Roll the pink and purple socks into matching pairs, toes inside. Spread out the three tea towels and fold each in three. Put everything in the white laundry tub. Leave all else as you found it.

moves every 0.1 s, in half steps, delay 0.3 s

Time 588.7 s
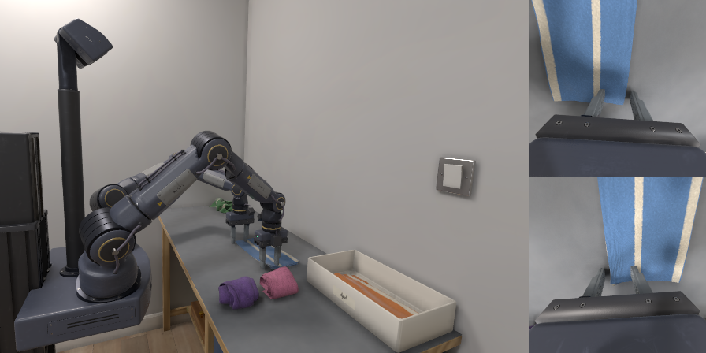C509 R507619504500600500586500551047e461516458 L475619559500600500412500453046e404541586

hold
R498504499500500500460 L498504499500500503460
R498504499499500502460 L498504499500500503460
R498504499499500502460 L498504499500500500460
hold
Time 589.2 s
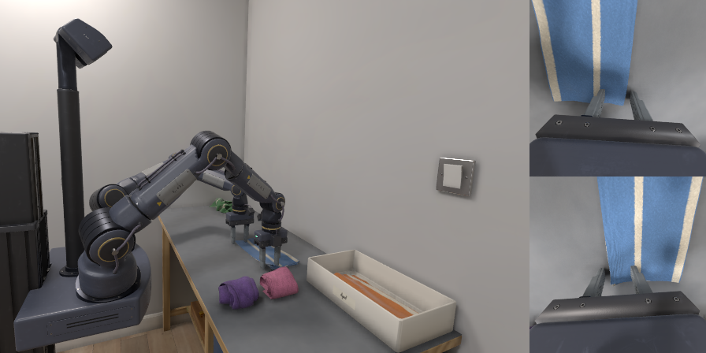C509 R507619504500600500586499550046e461516458 L475619559500600500412500453046e404541585

L497504498499500502460
R495504496499500502490 L495504496499500502490
R495504496499500502490 L495504496499500502493
R497506498499500502490 L496504499499500502495
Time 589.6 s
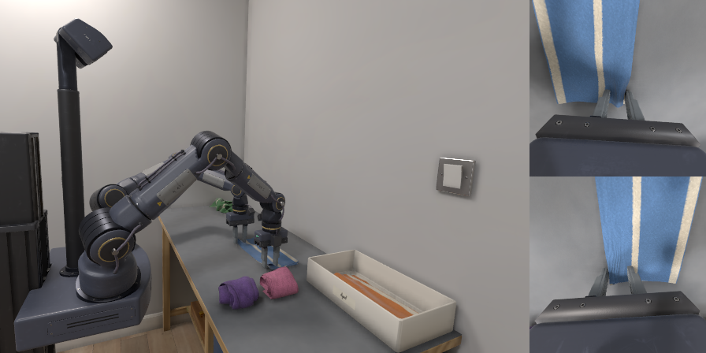C509 R507619504501600500586499550020e461516458 L476619559501600501412501453014e404541586

R497504498499500502490
R497504498500500500490
R497506498500500503491
R497506498500500503493
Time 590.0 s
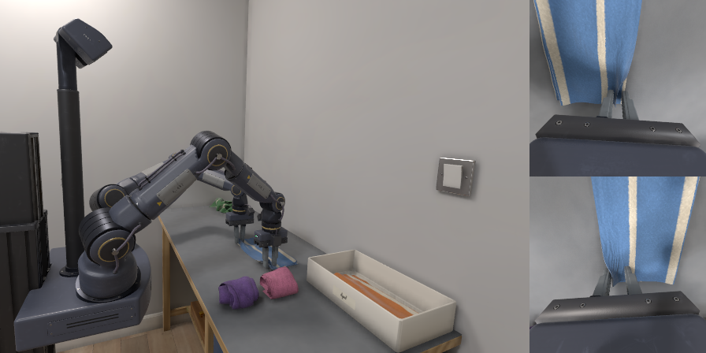C509 R507619504501600500586500550018e461516458 L475619558500600500412500453018e404541586

R497504498499500502493 L497506498
R496504495499500502493
hold
R497506498 L497504498
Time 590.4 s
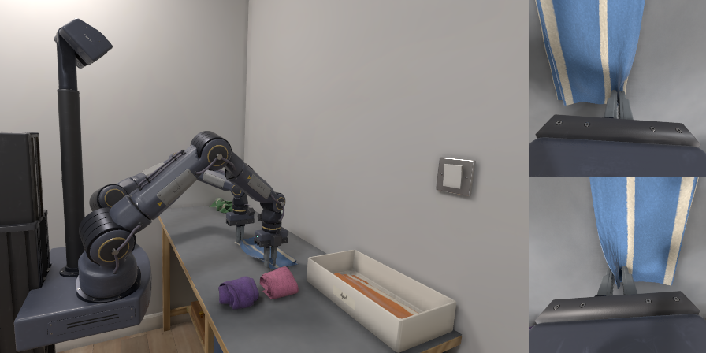C509 R507619504500600500586500550014e461516458 L476619559501600500412501453003e404541586

hold
R495504496500500500494
hold
hold
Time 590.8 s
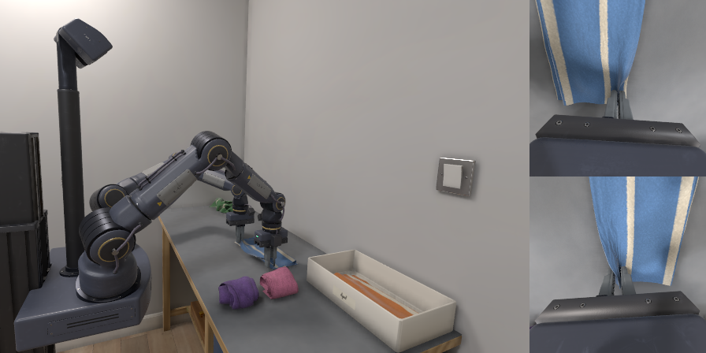C509 R507619504500600500586500550007e461516458 L476619559501600500412501453003e404541586

R500504497 L497506498
hold
hold
R500506497 L497504498
hold
hold
R500504497 L497506498
hold
hold
hold
L497504498
R500506497
hold
R500504497 L497506498
hold
hold
hold
R500506497 L497504498
hold
hold
R500504497 L497506498
hold
hold
hold
hold
R500506497 L497504498
hold
hold
R500504497 L497506498
hold
hold
hold
hold
R500506497 L497504498
hold
L497506498
R500504497
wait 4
L497504498
hold
hold
L497504498499500502540
L497504498499500502540
L497504498500500500540
L498502499500500500540
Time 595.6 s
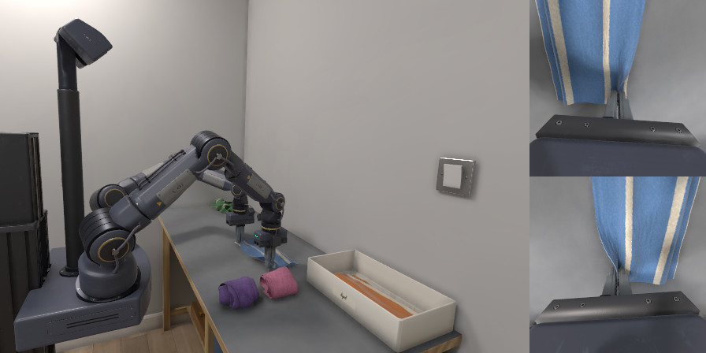C509 R507619504500600500586500550004e461516458 L476619559500600500412501453003e404541585

hold
hold
hold
hold
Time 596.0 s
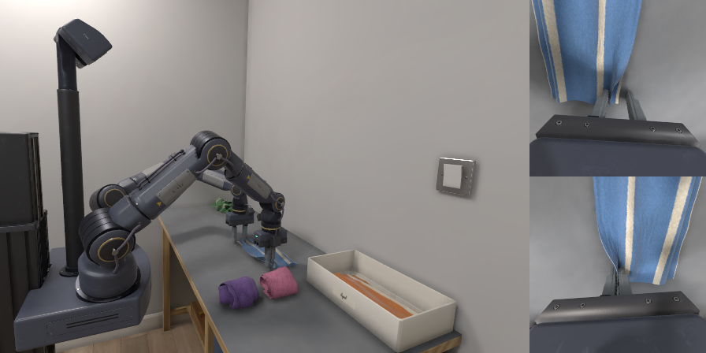C509 R507619504500600500586500550004e461516458 L475619558500600500412500453042e404541585

hold
hold
hold
hold
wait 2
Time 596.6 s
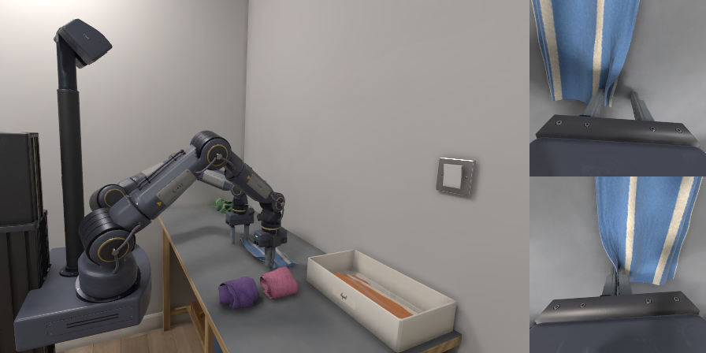C509 R507619504500600500586500550004e461516458 L475619558500600500412500453050e404541585

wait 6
L497494500499500504500
L497488500497500508500
L498484499496500509500
L498482496497500508500
L498490496498500503500
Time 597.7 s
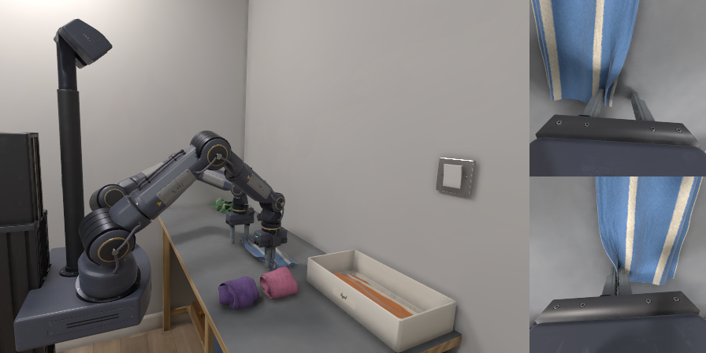C509 R507619504500600500586500550004e461516458 L475618559498600499412498452051e405541585

hold
L498498499
L498498499
L498498499500500500495
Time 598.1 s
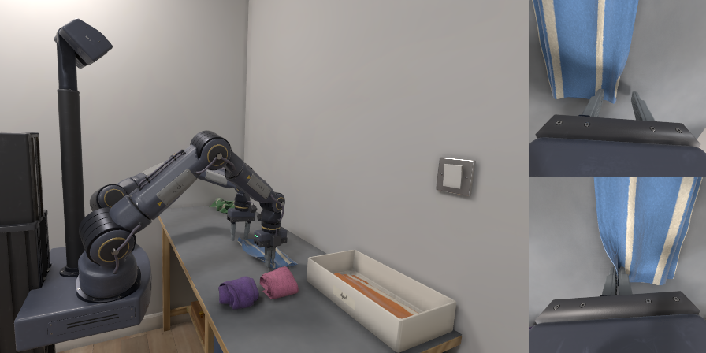C509 R507619504500600500586500550004e461516458 L475616558494600497412493453051e406541584

L504498501505500494500
L510496503508500486500
L509498504509500484500
L505502504508498486500
L502510501505500489500
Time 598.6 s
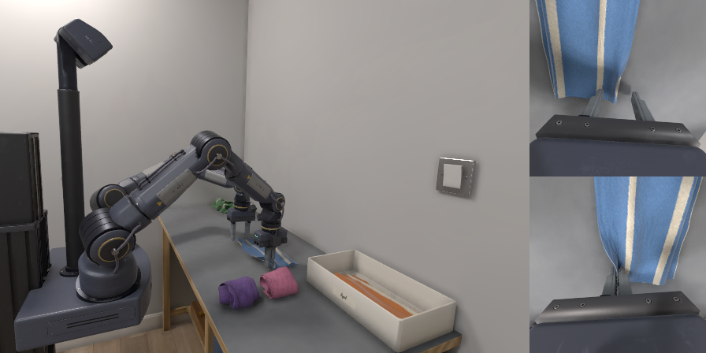C509 R507619504500600500586500550004e461516458 L476616559499600500412499453051e405539584

L501516498504500491500
L501512498
L498502499502500497500
L498498499
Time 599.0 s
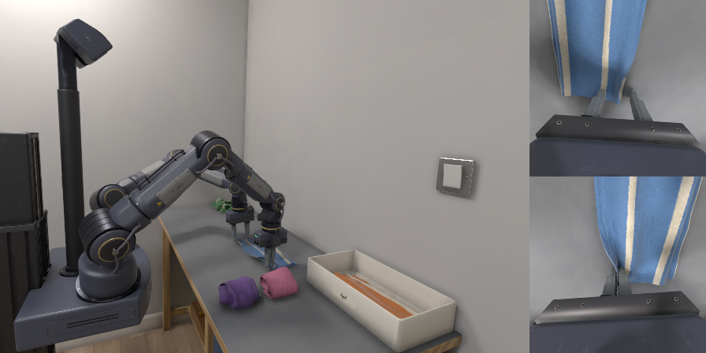C509 R507619504500600500586500550004e461516458 L477618559508600504413509452046e403538585

hold
hold
L498502499
L500504500
